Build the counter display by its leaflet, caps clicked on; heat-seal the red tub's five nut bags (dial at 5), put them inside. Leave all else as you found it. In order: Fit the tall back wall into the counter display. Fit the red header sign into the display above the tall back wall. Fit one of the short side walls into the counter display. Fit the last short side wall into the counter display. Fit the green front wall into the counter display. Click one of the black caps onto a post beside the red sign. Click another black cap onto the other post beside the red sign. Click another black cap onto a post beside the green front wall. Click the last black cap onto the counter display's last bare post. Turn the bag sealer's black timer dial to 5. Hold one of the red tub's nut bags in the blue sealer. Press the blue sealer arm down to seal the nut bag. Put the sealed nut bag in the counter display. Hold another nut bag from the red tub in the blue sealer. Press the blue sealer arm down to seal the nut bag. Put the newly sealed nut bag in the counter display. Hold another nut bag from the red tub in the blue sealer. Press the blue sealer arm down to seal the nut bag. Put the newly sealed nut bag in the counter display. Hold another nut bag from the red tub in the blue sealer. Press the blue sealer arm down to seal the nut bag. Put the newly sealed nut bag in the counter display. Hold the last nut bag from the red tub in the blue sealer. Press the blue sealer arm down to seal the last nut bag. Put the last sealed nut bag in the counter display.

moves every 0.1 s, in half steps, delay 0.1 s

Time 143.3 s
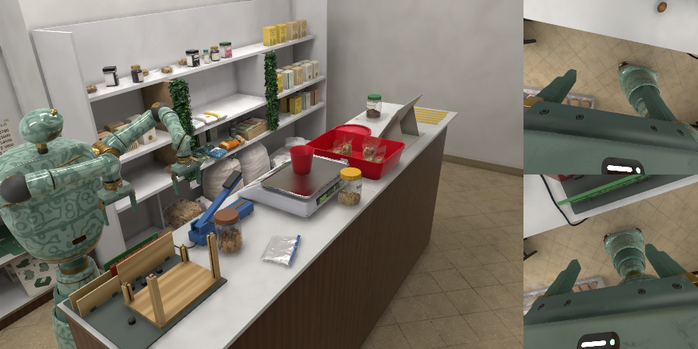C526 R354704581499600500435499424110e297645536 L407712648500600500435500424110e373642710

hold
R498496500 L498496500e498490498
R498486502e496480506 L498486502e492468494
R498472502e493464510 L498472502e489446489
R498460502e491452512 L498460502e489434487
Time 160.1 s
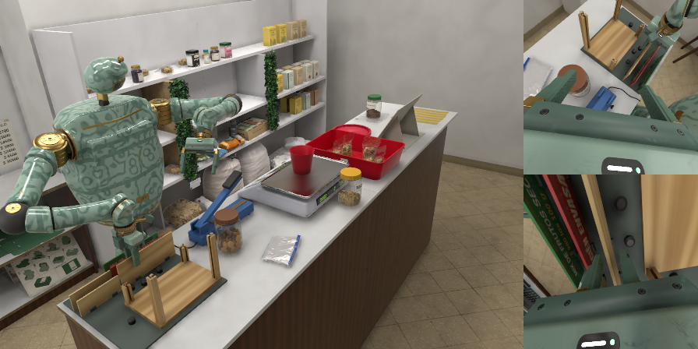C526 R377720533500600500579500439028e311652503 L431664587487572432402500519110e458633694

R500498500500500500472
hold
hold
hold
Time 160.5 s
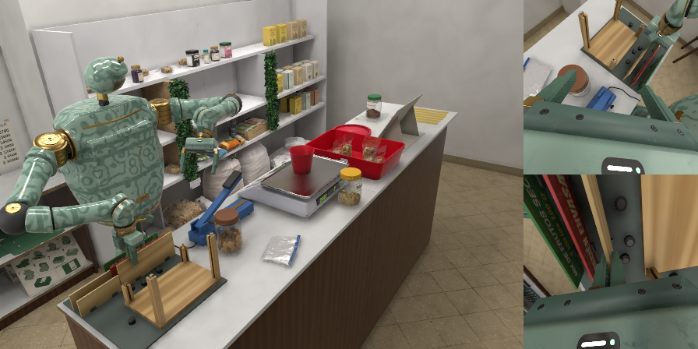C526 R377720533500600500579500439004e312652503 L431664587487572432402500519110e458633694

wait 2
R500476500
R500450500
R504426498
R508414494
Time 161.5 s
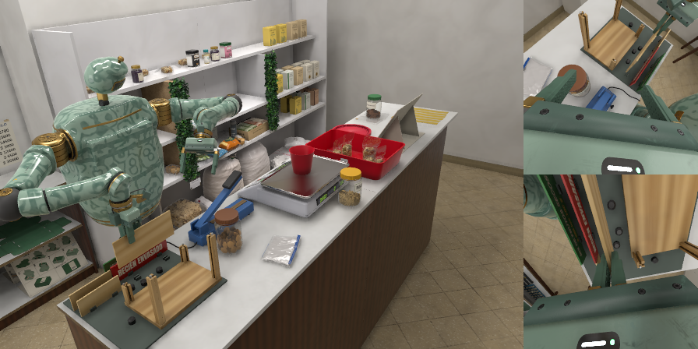C526 R381691529500600500579500439004e314637501 L431664587487572432402500519110e458633694

R551426447
R558436439
R560442435
R562444433
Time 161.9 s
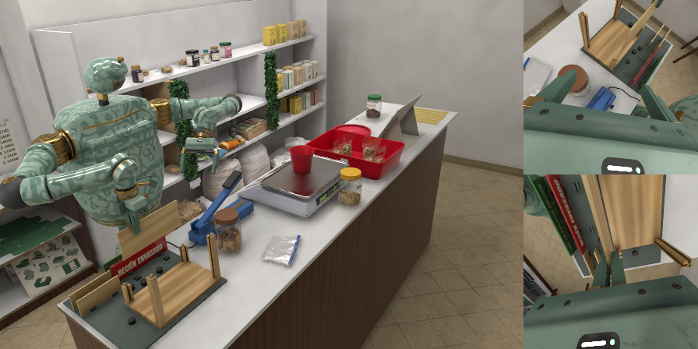C526 R393677516499600500579501439004e323630501 L431664587487572432402500519110e458633694

R562446433
R564450434
R570462432
R574474432
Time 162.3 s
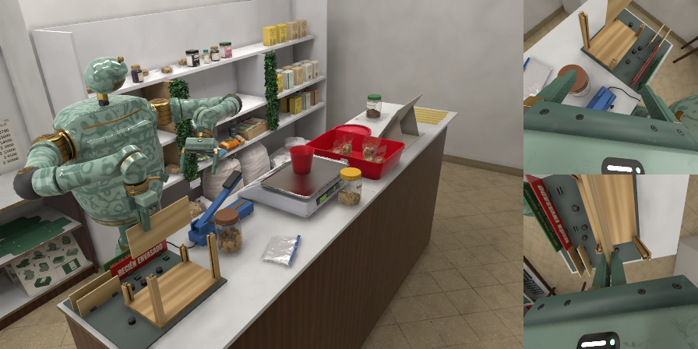C526 R407667502499600501579501439004e336625505 L431664587487572432402500519110e458633694

R570492440
R559504453
R536520472
R515526487
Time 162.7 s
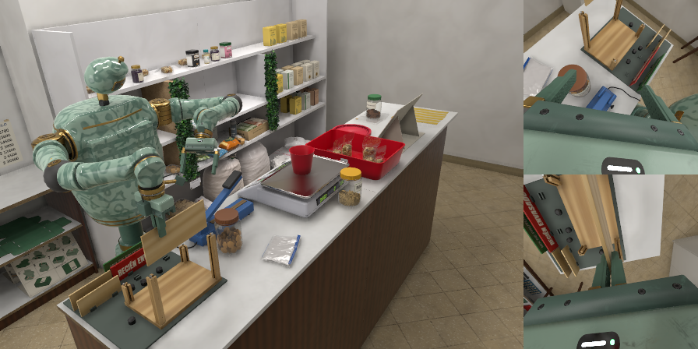C526 R420667493499600500579501439004e351625513 L431665587487572432402500519110e458633694

R502520496 L496498500
hold
hold
hold
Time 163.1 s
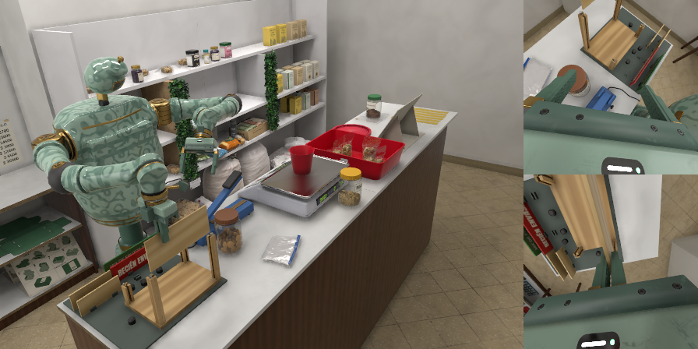C526 R420670492500600499579500439004e351627513 L431664587487572432402500519110e458633693

R502510498502500500500
R504518496
R504518496
R502510500
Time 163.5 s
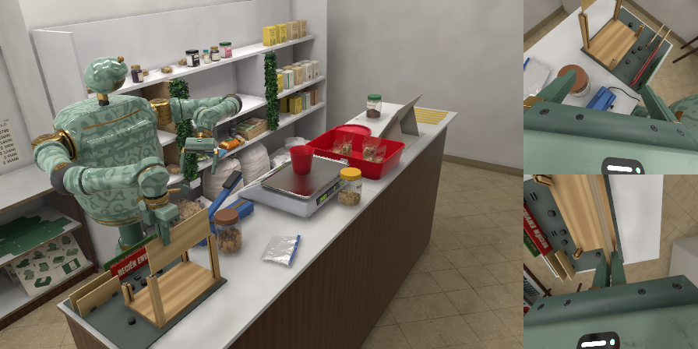C526 R421673491500600500579500439004e352628514 L431664587487572432402500519110e458633693

R500506502500500500500
hold
R498502502
R496502502
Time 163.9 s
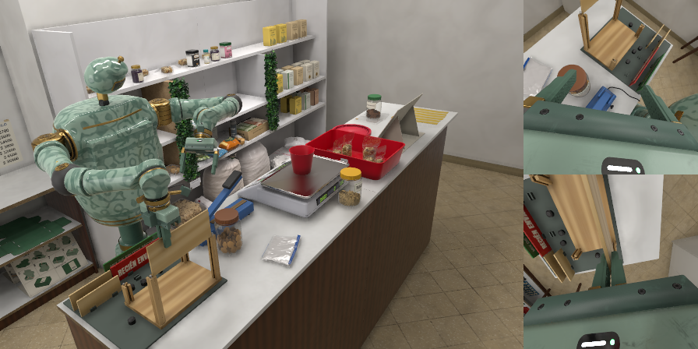C526 R421674491500600500579500439004e352628514 L431664587487572432402500519110e458633693

R496502504
R494502504
R494502504
R494500502
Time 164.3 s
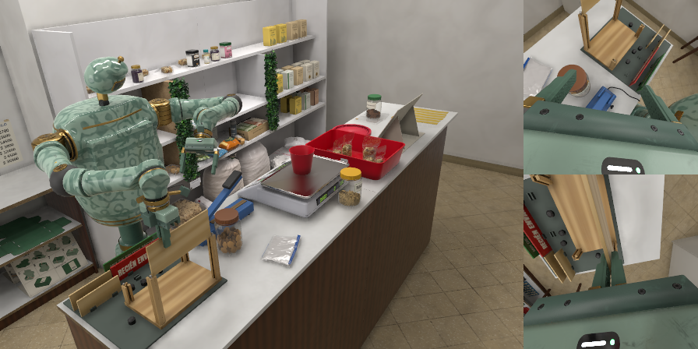C526 R420674492500600500579500439004e351629513 L431664587487572432402500519110e458633693

R496502504
R496502502
R500504500
R502506498
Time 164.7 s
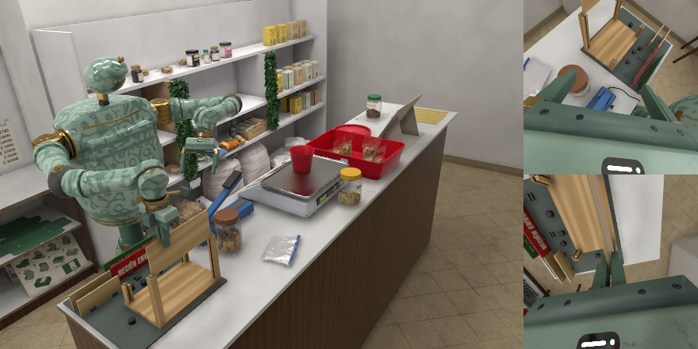C526 R420675492500600500579500439005e351629512 L431664587487572432402500519110e458633693

hold
hold
hold
hold
hold
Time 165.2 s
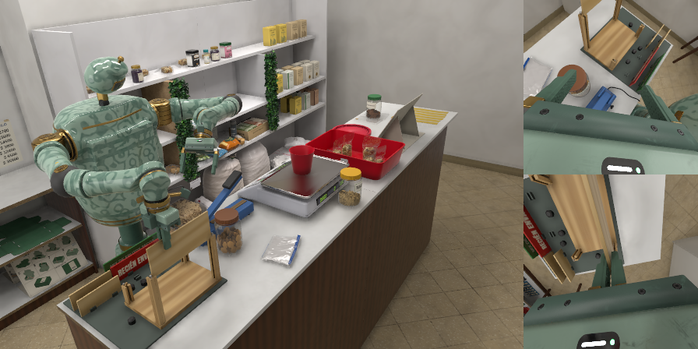C526 R421675492500600500579500439004e352629513 L431664587487572432402500519110e458633693

hold
R500496500
hold
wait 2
R498524500
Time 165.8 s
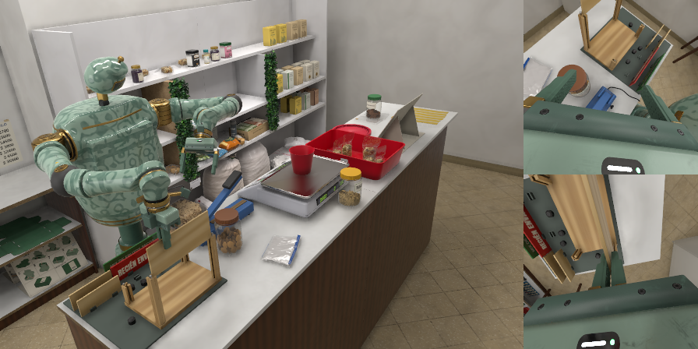C526 R421675492500600500579500439004e352629513 L431664587487572432402500519110e458633693

R498552500
R500572500
R500578500
R500582502
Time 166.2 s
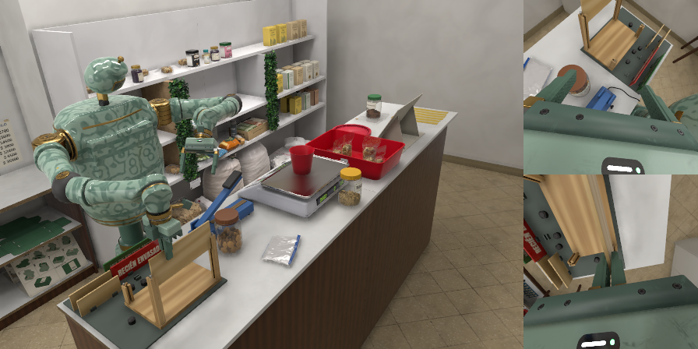C526 R421689492499600501579501439004e351637513 L431664587487572432402500519110e458633693

R500582500
R500582500
R500580500
R500570500
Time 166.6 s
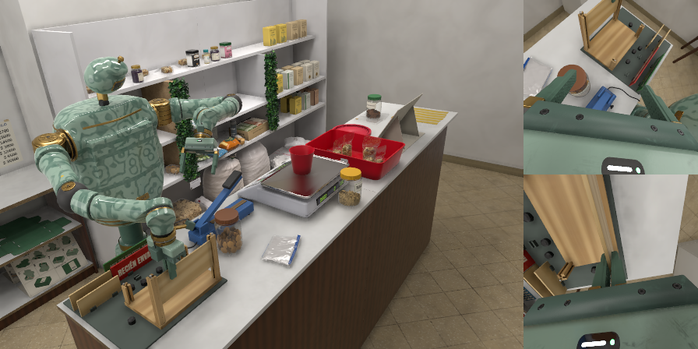C526 R421706492500600501579501439004e352646515 L431664587487572432402500519110e458633693

R500558500
R500542500
R500528500
R500512500
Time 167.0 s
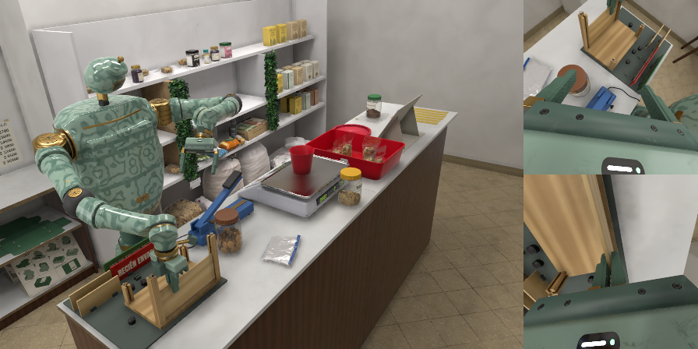C526 R421716492500600500579500439004e354650517 L431664587487572432402500519110e458633693

hold
hold
R498500500500500500523
hold
hold
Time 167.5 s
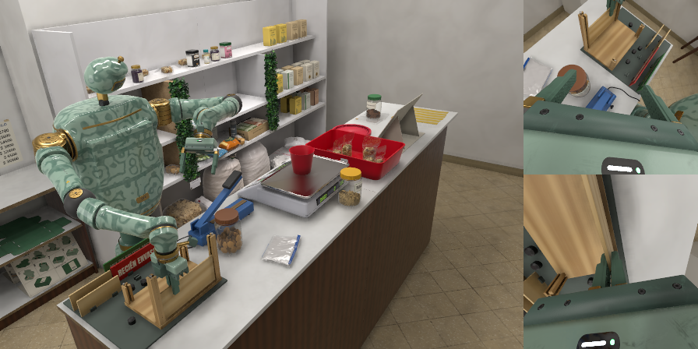C526 R421717492500600500579500439024e354651517 L431664587487572432402500519110e458633693

hold
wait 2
R500484500
R500460500
R491442510
